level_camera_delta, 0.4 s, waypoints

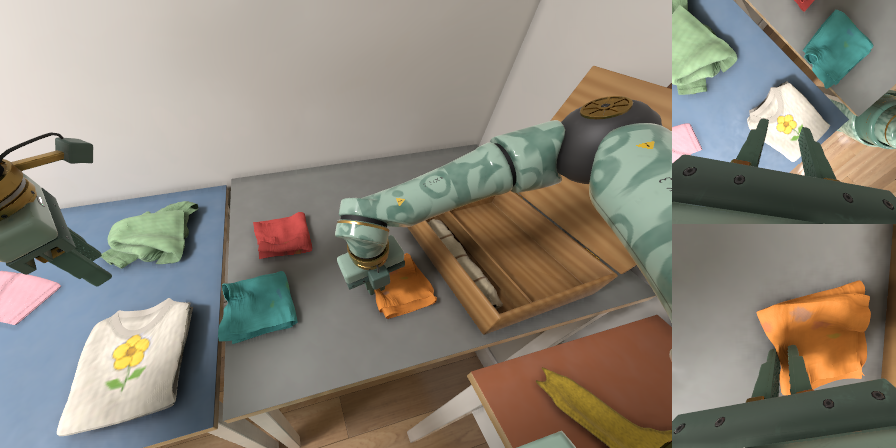R 82 486 293, 20 98 7, 92 -21 32, 12. L -332 299 213, 6 99 10, 70 3 -71, 40. Base. Head -14 46. Camera 502, 0 72 70, 100 0 0

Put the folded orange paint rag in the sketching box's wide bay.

R505501502500500499494 L500500500 B500500500 E501500
